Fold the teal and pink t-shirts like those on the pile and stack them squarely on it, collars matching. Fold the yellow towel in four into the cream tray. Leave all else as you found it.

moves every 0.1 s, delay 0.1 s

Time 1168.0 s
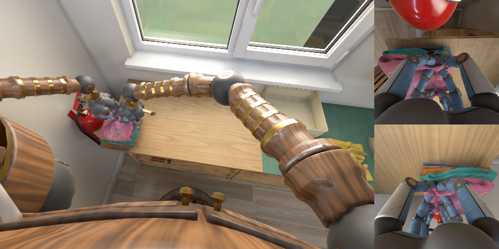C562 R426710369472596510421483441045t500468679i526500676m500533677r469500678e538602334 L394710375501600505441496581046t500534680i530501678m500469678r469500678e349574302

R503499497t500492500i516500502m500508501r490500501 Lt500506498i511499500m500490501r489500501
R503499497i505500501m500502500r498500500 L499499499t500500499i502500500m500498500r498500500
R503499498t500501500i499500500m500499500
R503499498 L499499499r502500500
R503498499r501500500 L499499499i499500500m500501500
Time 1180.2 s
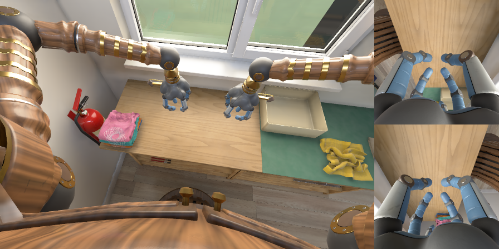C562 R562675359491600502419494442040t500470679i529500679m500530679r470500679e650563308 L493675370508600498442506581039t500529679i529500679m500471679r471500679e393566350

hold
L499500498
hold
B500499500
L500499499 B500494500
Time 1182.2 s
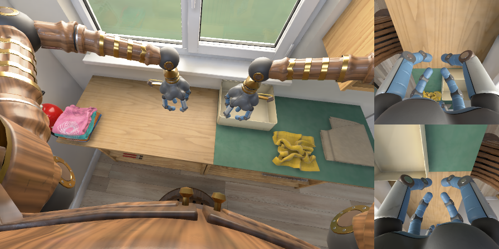C562 R562675359491600502419494442040t500470679i529500679m500530679r470500679e650563308 L493675370508600498442506581039t500529679i529500679m500471679r471500679e392566350

B499436499
B500438499
B500440499
B500442499
B500446499
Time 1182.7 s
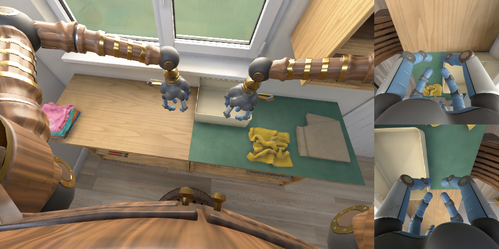C562 R562675359491600502419494442040t500470679i529500679m500530679r470500679e646563308 L493675370508600498442506581039t500529679i529500679m500471679r471500679e389566351

B499450499
B499455499
B500460499
B500465499
B500471500
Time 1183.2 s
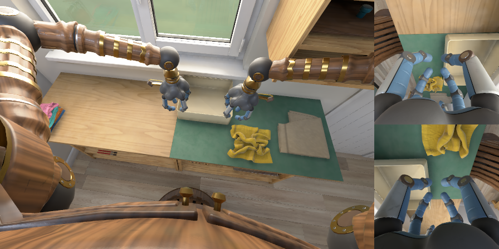C562 R561675359491600502419494442040t500470679i529500679m500530679r470500679e649563308 L492675370508600498442506581039t500529679i529500679m500471679r471500679e391566350

B500477500
B500483500
B500490500
hold
hold
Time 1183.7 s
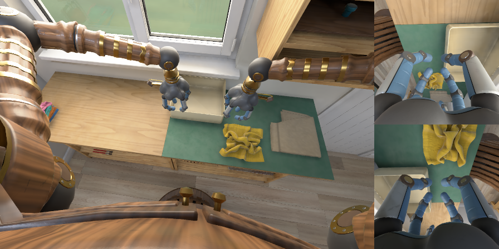C562 R561675359491600502419494442040t500470679i529500679m500530679r470500679e649563308 L493675371508600498442506581039t500529679i529500679m500471679r471500679e392566351

hold
hold
hold
R500501492 L506501494
R499503485 L512503488
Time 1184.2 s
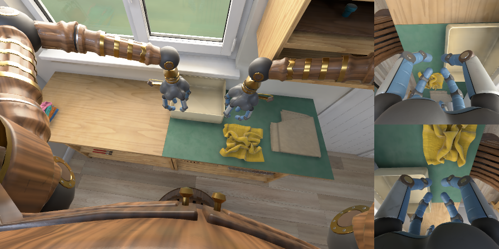C562 R562675358491600502419494442040t500470679i529500679m500530679r470500679e650563308 L494675370508600498442506581039t500529679i529500679m500471679r471500679e393567351

R499504477500499500500 L518505481500499500500
R501505472 L523505477
R503507471500499500500e507501492 L527506474e523512510
R506508473e506503491 L531508473e529511512
R512508475499499500500 L534509476501499500500e532513512
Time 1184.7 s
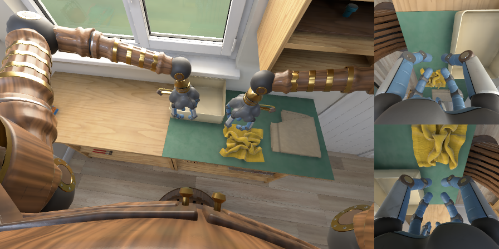C562 R562678346491600502420494441040t500470679i529500679m500530679r470500679e653564304 L505678359508600498441506581039t500529679i529500679m500471679r471500679e401571354

R517509477 L535509477e534514511
R523509478 L536509477500500499500e535516509
R527509478 L535510478e537515508
R529510479 L534510478e537517506
R530511480 L534510478e537518504
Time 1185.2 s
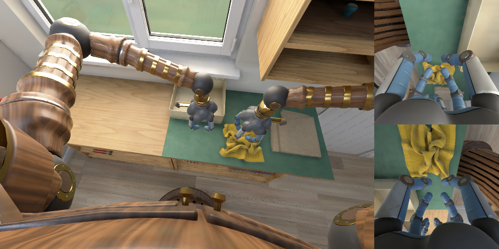C562 R574684334491600501420493440040t500470679i529500679m500530679r470500679e661564292 L525684347508600499441506580039t500529679i529500679m500471679r471500679e420578360

R531512481 L532512479e536518502
R530514482 L529514480e534516501
R531516483 L528516479
R533518484 L527518479
R535521484 L526521479
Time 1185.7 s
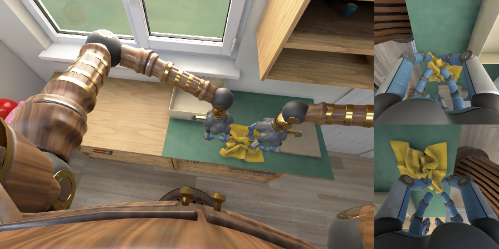C562 R594693324491600501420493440040t500470679i529500679m500530679r470500679e670564272 L544693335508600498440506580039t500529679i529500679m500471679r471500679e443590361

R534524484 L524524480
R527526487 L519526483e527519493
R519528490501500499500e504528477 L514528486500500500500e522517493
R512529493500500498500e502535481 L509529489500500500500e518518492
R507529494e498531492 L505529492
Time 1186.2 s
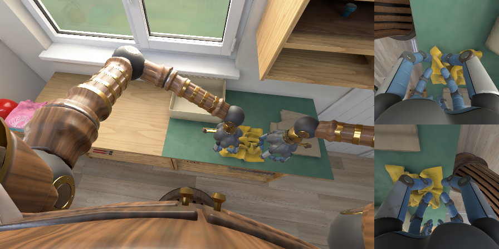C562 R607707318491600501420493440040t500470679i529500679m500530679r470500679e673571262 L554707327508600498441506580039t500529679i529500679m500471679r471500679e454599358

R502525496500500498500e497529493 L502526495501500500500
R500520498e497530489 L500520498
R499510499e497521492 L499510498500500500500
Re499507498
R499499499 L499499499
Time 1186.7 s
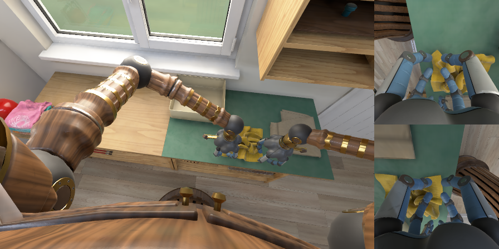C562 R609718317493600501420494440040t500470679i529500679m500530679r470500679e672586255 L555718325507600499441505580039t500529679i529500679m500471679r471500679e459606355

hold
hold
R499500500 L499500500501503500500
R499502500 L499502500501507500500
R499504500 L499504500501512500500
R499506501 L499506500501516500500
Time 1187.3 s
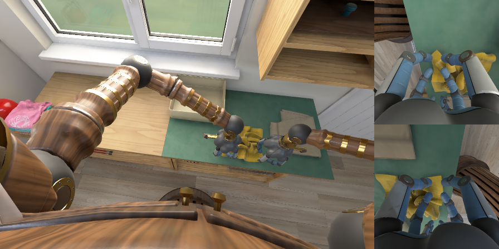C562 R609719317493600501420495440040t500470679i529500679m500530679r470500679e672587256 L555719326507600499447504585039t500529679i529500679m500471679r471500679e460605355

R499507501 L499507500501517500500
R498508500 L499508500501517499500
R498508500 L499509499501515500500
R499509500500500499500 L499509499501513500500e511497499
R499511499 L499510499501511500500
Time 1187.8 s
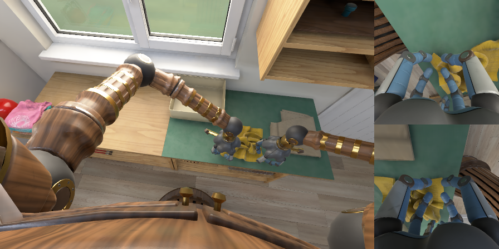C562 R609723318493600501420495440040t500470679i529500679m500530679r470500679e671590257 L555723326506600499473503596039t500529679i529500679m500471679r471500679e463604355

R498512499500500499500 L499511499501509501500
R499509499 L499510499501506501500
R499506499 L499506499500504500500
R499503499501500499500 L498503499500502500500
L498501499
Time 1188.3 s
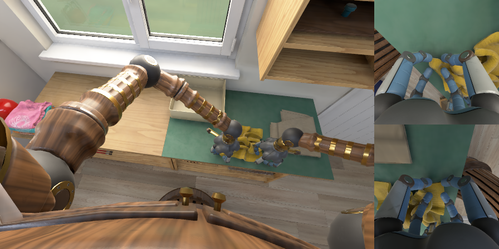C562 R609729318494600500420495440040t500470679i529500679m500530679r470500678e669594258 L555728326505600499488502599039t500529679i529500679m500471679r471501679e466604354

Rr500500501 Lr499499500
hold
Rt500503500i498500500m500497500r502500500 Lt500498500i497500500m500503500r502499500
Rt500505500i495500500m500495500r505500500 Lt500495500i495500500m500505500r504499501
R498501500t500505500 L499501499i494500500m500505500
Rt500505500i494500500m500494500r505500500 Lt500495500i494500500m500505500r505500500
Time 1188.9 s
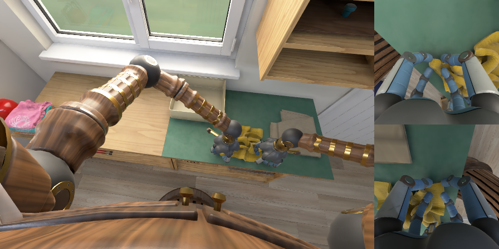C562 R609729318494600501420496440035t500474679i528500679m500528680r472500679e669594258 L556728326506600499488502599033t500526679i526500679m500474679r472500679e467604354

Rt500505500i494500500m500493499r506500500 Lt500495500i494500500m500506500r500500499
Rt500505500i494500500m499498499r506501500 Lt500495500i494500499m500506499
Rt500505500i493501499r507501499 Lt500495500i494500499m500506499
Rt500505500i493501499r507501499 Lt500495500i494500499m500506499r500499500
R500502499t500505500i493500499r502500499 Lt500495500i495500500m500506500r499499501
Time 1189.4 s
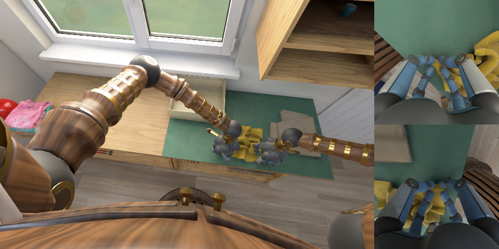C562 R609729319494600501420496440025t500481679i521500680m500526679r477500680e669594258 L556729326506600499488502599019t500519679i518500679m500480679r471501678e467604354

Rt500505500i494500500 Lt500495500i494500500m500506500
Rt500506500i493500499 Lt500494499i493500499m500508498
Rt500507499i498499499 Lt500493499i492500499m501504498
Rt500507499 Lt500497498i495500497m501506497r501499499
Rt500507496i489499495m501492497r510500496 L499502499t500487492i481500489m501521489r516499493
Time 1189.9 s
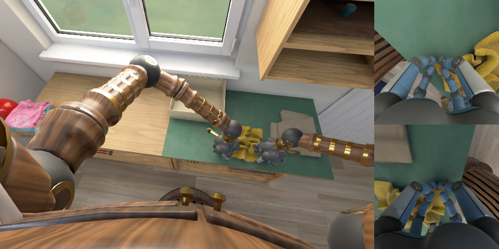C562 R609729319495600501420496440020t500487680i516501680m499526679r477500680e670594258 L556728326505600499488502599014t500515681i516500681m499482681r471501679e467604355

Rt500516490i474499486m501478489r524499487 Lt500477486i467500478m501534479r529500485
Rt500524482i462498474m500467479r535499477 Lt500471481i459501469m501542469r535500478
Rt500525482i461497471m500471480r535498475 Lm501540470r528500482
hold
R497501499m501475483 Li461501470
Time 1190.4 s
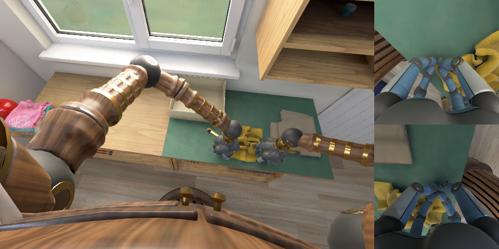C562 R609729319495600501420497440003t500492678i513503679m499514674r483504678e669594258 L555729326505600499488502599008t500513679i513499680m499485680r484502673e467604354

R497501500 L500501500t500473482
hold
R497501500
hold
R496501500 L500501500
hold
R497501501
R497501501 L500501500
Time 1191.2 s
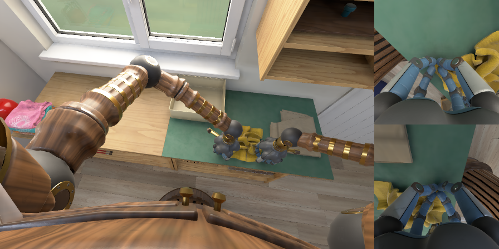C562 R609729319495600501420497440002t500492678i513503679m499514674r483504678e669595259 L556729326505600499488502599008t500513679i513499680m500485680r484502673e467604354

hold
R497501501 L501501500
hold
Lr523498484
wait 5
R498499500 L500498500500499499500
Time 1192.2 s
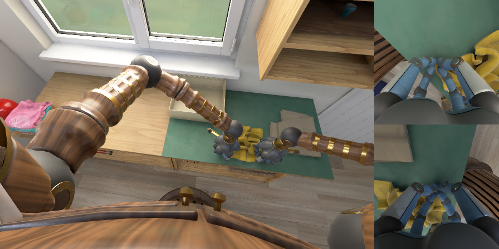C562 R608729319495600501420496440002t500492677i513504679m499514674r483504678e669595259 L556729326505600499488502599008t500513679i513499680m500485680r484501673e468604354

R498495500500500501500 L499495500500497499500
R498490500 L498491500500495499500
R499485500500500501500 L497486500500494499500r520498486
R500483499 L497484500500492499500
R501484499500500501500 L497484500499489499500
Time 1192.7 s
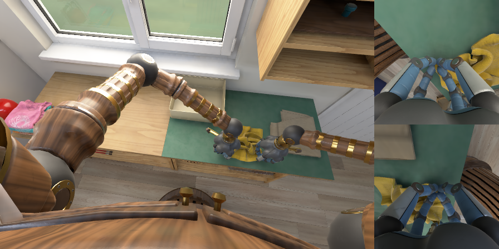C562 R608723319493600501420495440001t500492677i510506678m498513673r485505677e670590258 L555723326506600499479502598008t500512679i513499680m500485680r487502672e463603355

R500484499 L496484500499486499500e490497503
R501485500500500501500 L495485502499484499500e490497503
R502485500 L496485502499484499500
R501485499500500501500 L496485501498484500500
R501488499 L495489501499487500500
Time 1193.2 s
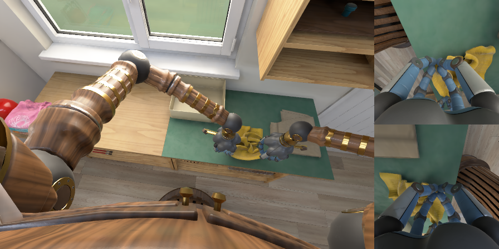C562 R609715319492600501420494440001t500492677i510506678m498513673r485505677e672585257 L554715327508600499454505589008t500512679i513499680m500485680r487502671e458601357

R501492499 L496492500499492500500
L498496500499496500500
L499499500
R499499499
hold
hold
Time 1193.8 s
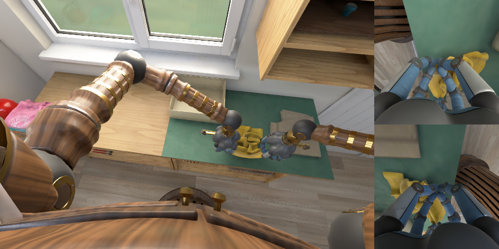C562 R610713319491600501420494440001t500492677i510506678m498513673r485505677e673582256 L553713328508600498445506583008t500512679i513499680m500485680r487502671e455602357

hold
R499492500501500500500 L498492500501499499500
R499485502 L498484502
R500478503501500500500 L497478504501499500500
R499472504501500500500 L497473504501498500500e498483506
R499468505501500500500 L497468506501497500500
